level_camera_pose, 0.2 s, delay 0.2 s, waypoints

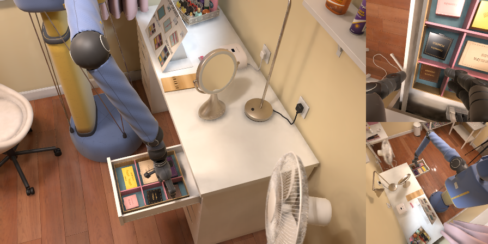R -45 1454 805, 16 98 -8, -43 14 89, 89, tips 0 -58 176, 15 48 178, -15 59 178. Base. Camera 1558, 1 77 63, 100 -2 0
R489863451516598492457514589089t500500500i500500500m500500500 B500500500

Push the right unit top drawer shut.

R478858450516597481458524587077t500508500m500489500
